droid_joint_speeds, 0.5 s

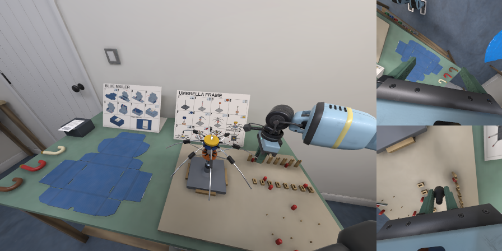R joints 123 67 -107 103 -89 80 -27, 476 -396 922, 1 1 -100, 89 -46 0, 25. L joints 17 123 36 86 124 -115 17, 371 466 1293, 0 0 -100, 0 100 0, 110. Torso joints 430. Base. Head -12 36. Camera 187 -18 1356, 79 -17 -59, -21 -98 0

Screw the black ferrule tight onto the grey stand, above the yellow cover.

[0.27, -0.20, 0.18, 0.06, 0.24, 0.35, -1.38, 1.00, -0.01, 0.00, 0.00, 0.01, 0.00, 0.01, 0.00, 0.00, 0.003, 0.000, 0.000, 0.000, 0.00, 0.00]
